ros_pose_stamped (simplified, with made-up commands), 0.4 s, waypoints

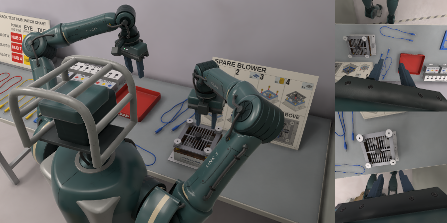R 413 -81 243, 0 0 -100, 30 -95 0, 42. L 397 209 354, 1 -1 -100, 0 100 -1, 42. Base. Camera -224 -486 968, 56 50 -66, 62 -78 -7
right_pose: {position: {x: 0.4134, y: -0.0811, z: 0.2429}, orientation: {x: -0.988, y: -0.152, z: -0.001, w: 0.001}}
right_gripper: {position: 0.0416}
left_pose: {position: {x: 0.3974, y: 0.2087, z: 0.3542}, orientation: {x: -0.001, y: 1.000, z: -0.003, w: 0.004}}
left_gripper: {position: 0.0424}
base: {forward: 0.0000, left: 0.0000, turn_left: 0.000}

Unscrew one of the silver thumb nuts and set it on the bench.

right_pose: {position: {x: 0.4149, y: -0.0822, z: 0.2124}, orientation: {x: -0.975, y: 0.224, z: 0.000, w: 0.003}}
left_pose: {position: {x: 0.3967, y: 0.2080, z: 0.3536}, orientation: {x: -0.001, y: 1.000, z: 0.000, w: 0.000}}
base: {forward: -0.0005, left: -0.0002, turn_left: 0.000}
